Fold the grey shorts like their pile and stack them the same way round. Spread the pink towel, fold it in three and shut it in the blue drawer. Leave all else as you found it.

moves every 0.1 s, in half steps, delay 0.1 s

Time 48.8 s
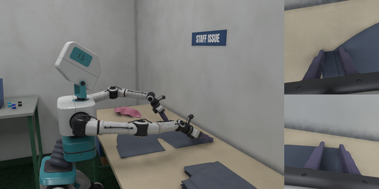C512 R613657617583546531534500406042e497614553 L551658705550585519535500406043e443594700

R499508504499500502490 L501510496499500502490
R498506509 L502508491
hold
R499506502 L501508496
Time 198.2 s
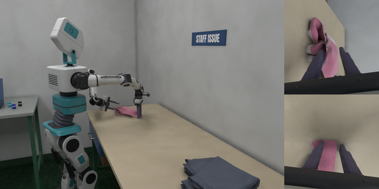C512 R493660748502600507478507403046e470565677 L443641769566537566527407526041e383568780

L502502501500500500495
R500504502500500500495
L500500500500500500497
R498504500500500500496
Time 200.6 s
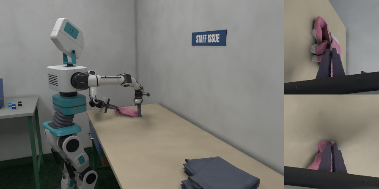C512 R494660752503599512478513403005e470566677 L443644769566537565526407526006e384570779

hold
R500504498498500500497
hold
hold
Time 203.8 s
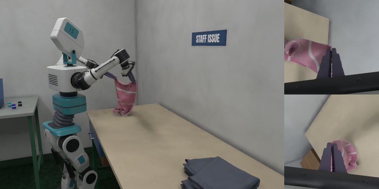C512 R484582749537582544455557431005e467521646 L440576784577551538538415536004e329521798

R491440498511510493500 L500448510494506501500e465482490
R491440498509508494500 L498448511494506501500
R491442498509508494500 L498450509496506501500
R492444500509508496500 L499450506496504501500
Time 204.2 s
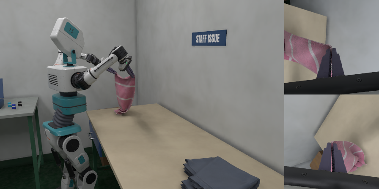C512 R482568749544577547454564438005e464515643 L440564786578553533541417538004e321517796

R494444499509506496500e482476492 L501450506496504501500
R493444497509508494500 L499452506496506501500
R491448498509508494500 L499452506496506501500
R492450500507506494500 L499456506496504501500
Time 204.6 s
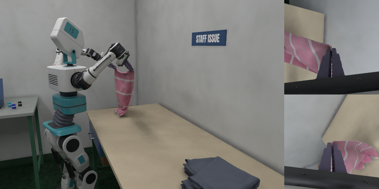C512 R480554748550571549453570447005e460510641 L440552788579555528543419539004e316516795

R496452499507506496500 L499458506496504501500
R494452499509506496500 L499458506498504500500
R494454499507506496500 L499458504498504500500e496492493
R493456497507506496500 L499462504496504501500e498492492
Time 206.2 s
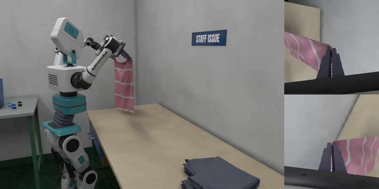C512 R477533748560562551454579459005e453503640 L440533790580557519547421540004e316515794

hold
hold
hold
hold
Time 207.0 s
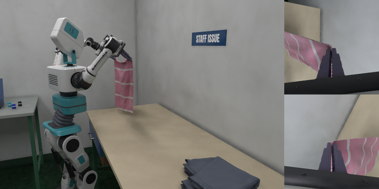C512 R477533748560562551454579459005e453503640 L440533790580557519547421540004e316515794

hold
hold
hold
hold
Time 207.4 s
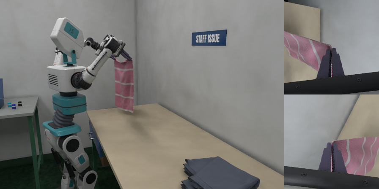C512 R477533748560562551454579459005e453503640 L440533790580557519547421540004e316515794

hold
hold
hold
hold
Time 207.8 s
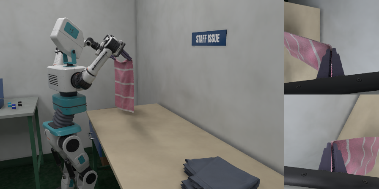C512 R477533748560562551454579459005e453503640 L440533790580557519547421540004e316515794

hold
hold
hold
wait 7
B500500495
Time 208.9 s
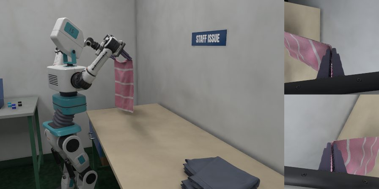C512 R477533748560562551454579459005e453503640 L440533790580557519547421540004e316515794

B500500482
B500500466
R503500497 L503500497 B500500452
B500500442
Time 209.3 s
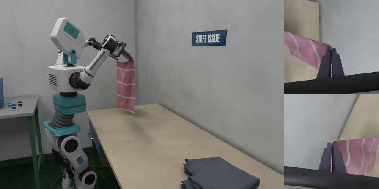C512 R481533738563561547451579463005e450503635 L448533784581557513549421537004e322515796

R501500498 L503500497 B500500436
B500500435
B500500440
B500500449
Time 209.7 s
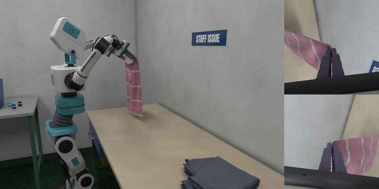C512 R492533708572561532444579475005e438503613 L469533760582557496556421525004e351514799

B500500462
R499500502 L497500503 B500500478
hold
R499500504
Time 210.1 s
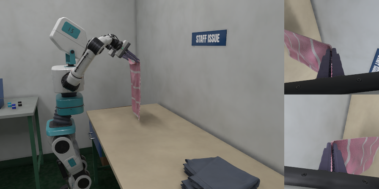C512 R494533697574561527442579479005e432503606 L475533750581557489558421521004e360514799

L499500502
hold
hold
hold
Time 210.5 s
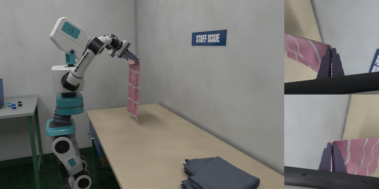C512 R494533698574561526442579479005e432503607 L474533751581557489558421521004e360515799

hold
hold
hold
hold
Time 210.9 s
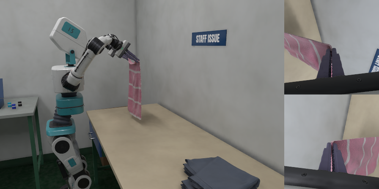C512 R494533698574561527442579479005e432503607 L475533751581557489558421521004e360515799

hold
hold
hold
hold
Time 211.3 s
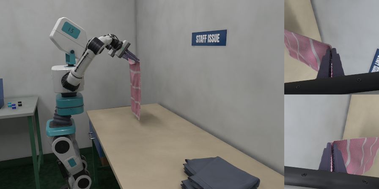C512 R494533698574561527442579479005e432503607 L475533751581557489558421521004e360515799

hold
hold
hold
hold
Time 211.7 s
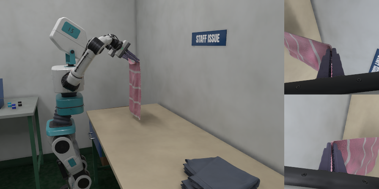C512 R494533698574561527442579479005e432503607 L475533751581557489558421521004e360515799

hold
hold
hold
hold
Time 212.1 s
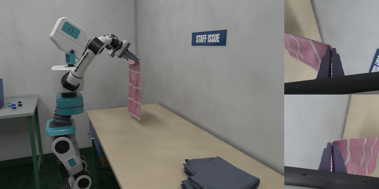C512 R494533698574561527442579479005e432503607 L475533751581557489558421521004e360515799

hold
hold
hold
hold
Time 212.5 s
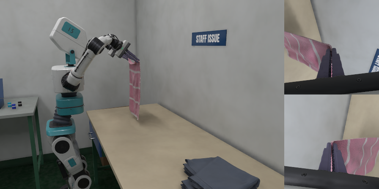C512 R494533698574561527442579479005e432503607 L475533751581557489558421521004e360515799

hold
hold
hold
hold
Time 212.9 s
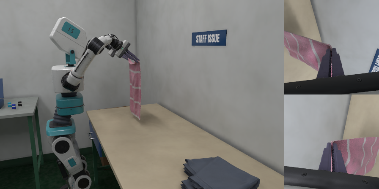C512 R494533698574561527442579479005e432503607 L475533751581557489558421521004e360515799

hold
hold
hold
hold
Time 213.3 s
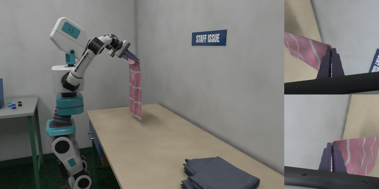C512 R494533698574561527442579479005e432503607 L475533751581557489558421521004e360515799

hold
hold
hold
hold
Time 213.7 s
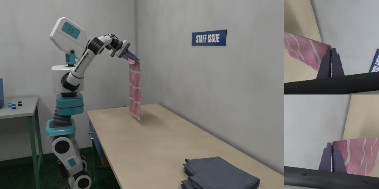C512 R494533698574561527442579479005e432503607 L475533751581557489558421521004e360515799

hold
hold
hold
R512500507 L512500507501500498500
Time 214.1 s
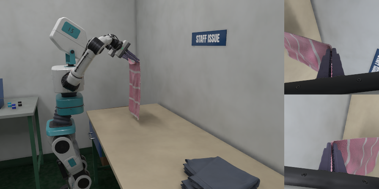C512 R494533698574561527442579479005e432503607 L475533751581557489558421521004e360515799

R526500514501500498500 L524500517
R534502521503500495500 L534502523501500498500
R536500520503500495500 L536500522501500496500
R538498520503500495500 L536500522503500493500
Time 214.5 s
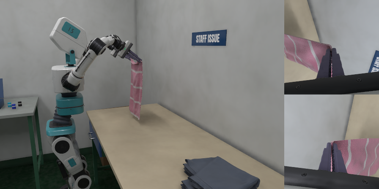C512 R499533702575560527444580480005e434504610 L480533755582556490557420520004e362516799

R538500522503500493500 L538500524503500493500
R542502523503500493500e510504524 L541502525503500493500e518504496
R544500522503500493500e508504527 L543502527e519502493
R544500522503500493500e513508528 L545500524503500493500
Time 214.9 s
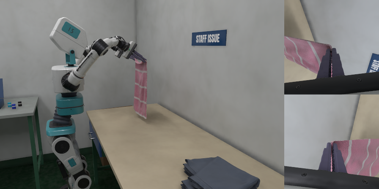C512 R510534707578556528447583481005e438505616 L490534761585552490553417519004e368518799

R547500524503500493500e515510527 L547500524503500493500
R548502522503500495500e517512527 L547502524503500493500
R548502522503500495500e516512525 L547502524501500494500
R548502520503500493500e514514525 L548502522503500493500
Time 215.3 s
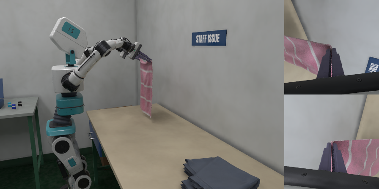C512 R520534712580553529450585482005e441508623 L501534766587548491549415518004e374519798

R548502520503500493500e514516525 L548502520503500493500
R549504517504500493500e516518525 L547504518503498493500
R549506517503500493500e514518525 L547506518
R547508516503500493500 L547508518503500495500
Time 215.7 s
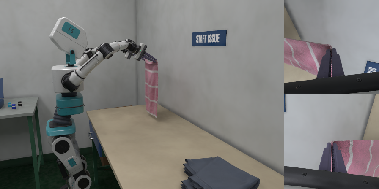C512 R531535716582549529454587483005e445512629 L512535770589545492546413516004e381522795

R545510516503500493500 L545510518503500493500
R544512514503500493500 L545512516501500494500
R542512515 L542512515501500496500
R541512515503500495500 L539512516503500495500
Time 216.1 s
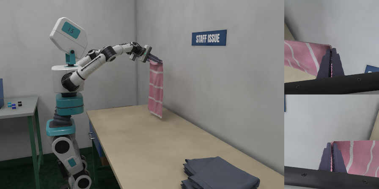C512 R541538720584545530457589485005e448517635 L522538774590542492543411515004e389527792

R536512514 L536510514503500493500
R534510513501500496500 L534510513
R529508510501500496500 L529510510
R516504507 L518506506501498498500
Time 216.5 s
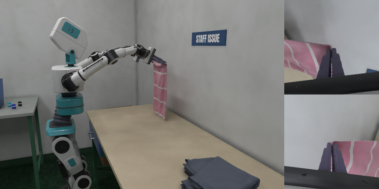C512 R548540722585543531459590485005e450521639 L529540777591540492541410514004e394530790

R504500501
hold
hold
R484512493e494486485 L485510495e482490512
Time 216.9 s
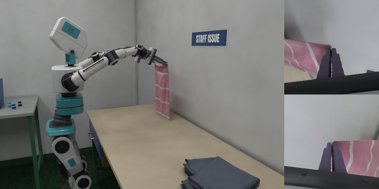C512 R550540723585543531460590486005e450522641 L530541777592539493540409514004e395531789

R468522487500500502500 L469522489499500502500e468486522
R459522485499500504500 L458522485499502504500e465488525
R458524485497500505500 L457524483499502504500
R459526485497500505500 L459526485497500505500
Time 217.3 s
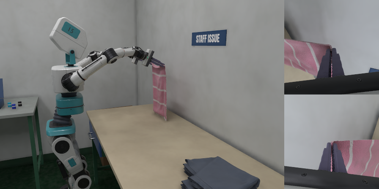C512 R541546720584545530458590485005e449518633 L522546774591541493542410515004e388528794

R459524483497500507500 L458524485497500507500
R455522484498500509500 L453522484498500509500
R453522484498500509500 L453522482498500509500
R453526484496500509500 L455526484498500509500e470490513
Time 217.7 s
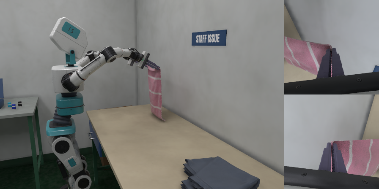C512 R533550717582549530454587484005e448516628 L513550771589545492546413517004e382527797

R455528484496500509500 L455528484496500509500e472490511
R457530483496502509500 L455530484496502509500
R458534485498502509500e492492483 L457534483498502509500
R458538485498500509500e494492483 L458538485498500509500
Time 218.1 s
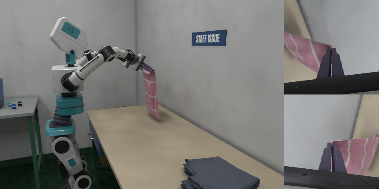C512 R522558713579555528448583482005e446514622 L502558767586551491552416519004e374526801

R457540483496500509500 L457540483496500509500
R458542485496500509500 L459542483496500511500
R459544485496500511500 L459546485496500511500
R459548485496500511500 L460546487498500509500
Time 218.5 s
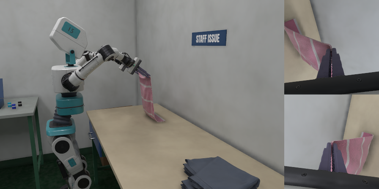C512 R512567709575561527443579480005e446514619 L493567764582557490557421521004e370527804

R458548485496500509500 L458548485498500509500
R458546485496500509500e498498492 L458546485496500511500e483504508
R458546485496500511500 L457546483496502511500e485502506
R456546486496500511500 L457546483496502509500
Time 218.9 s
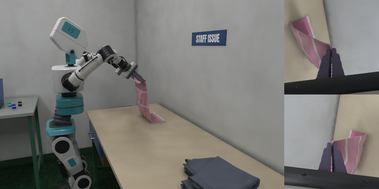C512 R503577706570566525437575478005e446514617 L483577760578562488563425522004e366529806

R457546483496500509500 L457546483496500509500
R457546483496500509500 L456548486496500511500
R455548484496500511500 L455546484496500511500
R455548484496500511500 L457546483498500509500
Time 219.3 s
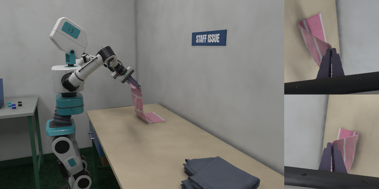C512 R494586703566571524433570476005e447516615 L474587757574566486567430524004e363531808

R457546483496500509500e502502501 L457546483498500509500
R457546483496500509500e501500504 L456548486496500511500
R456546486496500511500 L456548486496500511500
R456548486496500511500 L457546483496500511500
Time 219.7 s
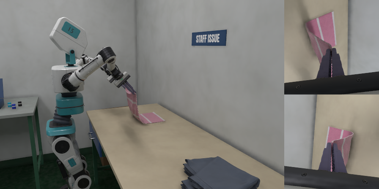C512 R484597699561576522428565474005e448517615 L465597754569571485572435526004e361534810

R457548483496500511500 L457546483496500511500
R457546483496500511500 L457548483496500511500
R458546485496500509500 L458546485496500511500e493530512
R458546485496500509500 L458546485496500511500e493530512
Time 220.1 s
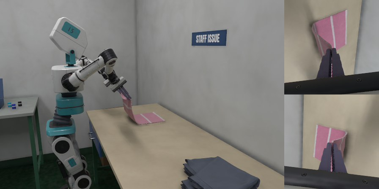C512 R474607696555581520424559473005e449519616 L455607750563576483577442527004e360538812

R458546485494500512500 L458546485496500509500e495518505
R458546485495500514500 L457546483496500511500
R458544485496500511500 L459544485496500511500
R458544485496500511500e507512513 L459544485496502511500
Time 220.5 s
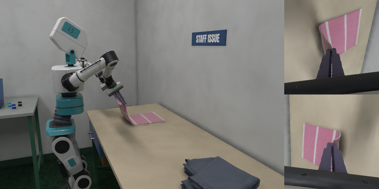C512 R464619692548586517419551471005e452523619 L444619746557580481581450529004e358544814

R459544485494500512500e508512515 L459544485494502512500e496530507
R459542485495500514500e511516512 L460544487494500512500e495532505
R462542486497500513500e511520510 L460542487496500511500
R462542486496500511500 L461540484496500511500
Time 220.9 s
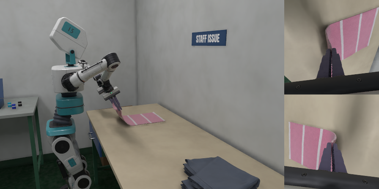C512 R455628689540591514415542469005e454527622 L435629743550584478585457530004e358549815

R462542486496500511500 L462542486497500513500
R462540486496500511500 L462542488496500511500
R464540486496500511500 L464540486496500511500
R464540486496500511500 L464538486496500511500e499528504
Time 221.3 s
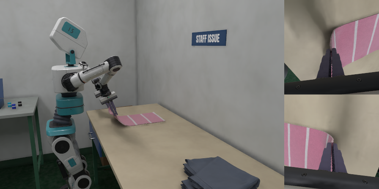C512 R446638686532594512412534469005e457532624 L427638740543587475588466531004e359553815

R464538488496500511500 L464538488496500511500
R465536490496500509500 L464536488496500509500
R464536488496500509500 L464536488496500509500
R466536487496500509500 L466536487497500507500
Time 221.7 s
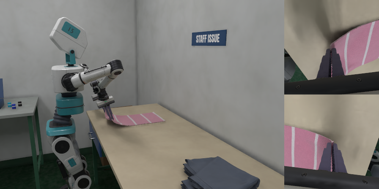C512 R439645683526596509410528468005e459537627 L420645738537589473590472532004e358558815

R469534489498500509500 L468534487497500507500
R469532489498500509500 L469532489498500509500e494530501
R471528488497498507500 L471530490498500509500
R482518492e501510512 L482518494
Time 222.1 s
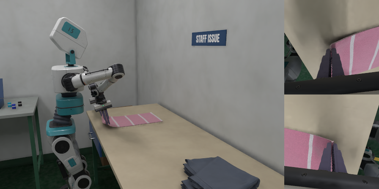C512 R432653681520598507408522467005e460543630 L413653735531591472592478533004e358563816

hold
hold
hold
hold
R500500500500502500540 L500500500500500500540
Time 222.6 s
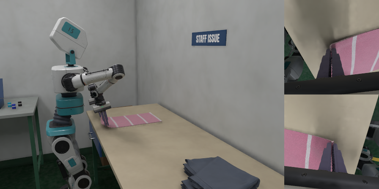C512 R431654680520598507408521467005e460545631 L411654735531591472592479533004e358565816

R500500500500502500540 L500500500500500500540
R498500500500500500540 L500500500500500500540
R498500500500500500540 L500500500500500500540
R500500500500500502540 L500500500500500500528
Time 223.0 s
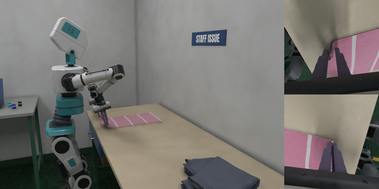C512 R431654680520598507408521467011e460545632 L411654735531591472592479533031e358565816

R500500500500500502527
hold
hold
hold
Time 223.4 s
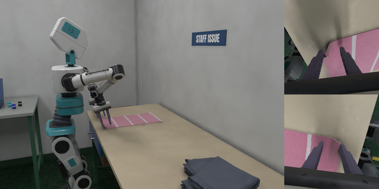C512 R431654680519598507408521467048e460545631 L411654735531591472592479533049e358565816

hold
R500498500 L500498500500500502500
R498494500499500502500 L498494500503500505500
R498490499497500505500 L496490501508498508500
R498486499497500507500 L494488499513498511500
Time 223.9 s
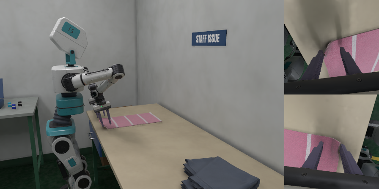C512 R430653680518598506407519467048e460544630 L411653735528593475593482533049e361564815

R496484499498500509500 L494486499514498515500
R496484499496500509500 L494484501514498515500
R496484499496500509500 L494484501516498515500
R494484499496500509500 L494482501516498517500
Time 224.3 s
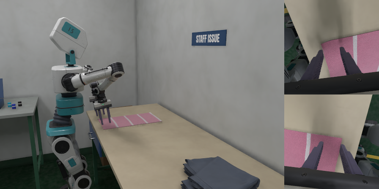C512 R429649680511599504406511467048e459540627 L409649735517597486594488533049e373559811

R493484497496500509500 L494482499514498517500
R496484499498500509500 L494484499514498515500
R496484499498500509500 L494486501513498513500
R496486499497500507500 L496488501511498512500
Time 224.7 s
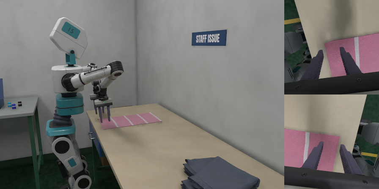C512 R428646680504600501406504466048e459538624 L408646735506600497594496533049e384555806

R496490499499500504500 L496490501508500508500
R498496500499500502500
hold
hold
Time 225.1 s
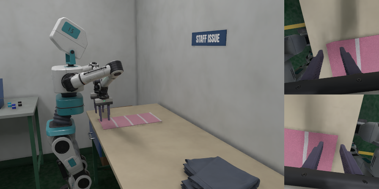C512 R428644680502600500406502466048e459538624 L408644735502600500594498533049e387553804

hold
hold
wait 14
R498510499500500500496 L500510498500500500496
R498520499e503506512 L499520496
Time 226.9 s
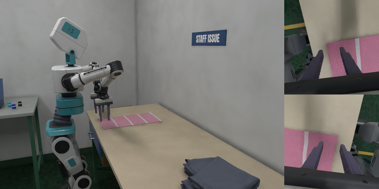C512 R428645680502600500406502466048e459538624 L408645735502600500594498533049e387553804

R498528500501500498500 L499528496501500498500
R498532500 L499532496
R496534499 L499534494501500498500
R496534499501500498500 L499534494e515514492
